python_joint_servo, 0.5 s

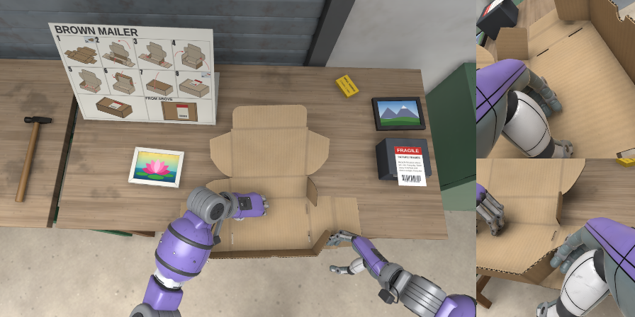R joints 68 66 -57 127 56 -44 75, 447 -111 908, -9 64 -76, 99 1 -11, 49, tips 15 15 125, 21 79 125, 4 79 125, -13 80 121. L joints 78 28 -41 78 77 -82 -50, 563 107 868, 0 2 -100, -17 98 2, 40, tips 15 -19 124, 21 -74 125, 4 -75 125, -13 -75 121. Torso joints 410. Base. Camera 444 139 1784, 30 0 -95, -1 -100 0
right.servo_j([1.182, 1.160, -0.990, 2.223, 0.975, -0.762, 1.316])
right.gripper.move(0.049)
right.move_thumb(0.015, 0.015, 0.125)
right.move_index(0.021, 0.079, 0.125)
right.move_middle(0.004, 0.079, 0.125)
right.move_ring(-0.013, 0.080, 0.121)
left.servo_j([1.361, 0.494, -0.707, 1.356, 1.337, -1.427, -0.874])
left.gripper.move(0.040)
left.move_thumb(0.015, -0.019, 0.124)
left.move_index(0.021, -0.074, 0.125)
left.move_middle(0.004, -0.075, 0.125)
left.move_ring(-0.013, -0.075, 0.121)
torso.move(0.410)
base.move(0.000, 0.000, 0.000)

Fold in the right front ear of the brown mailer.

right.servo_j([1.289, 0.935, -1.057, 2.215, 0.838, -1.002, 1.237])
right.gripper.move(0.050)
right.move_thumb(0.014, 0.015, 0.125)
right.move_index(0.021, 0.080, 0.125)
right.move_ring(-0.012, 0.079, 0.122)
left.servo_j([1.355, 0.485, -0.729, 1.336, 1.312, -1.423, -0.875])
left.gripper.move(0.048)
left.move_thumb(0.015, -0.020, 0.125)
left.move_index(0.021, -0.090, 0.126)
left.move_middle(0.005, -0.073, 0.126)
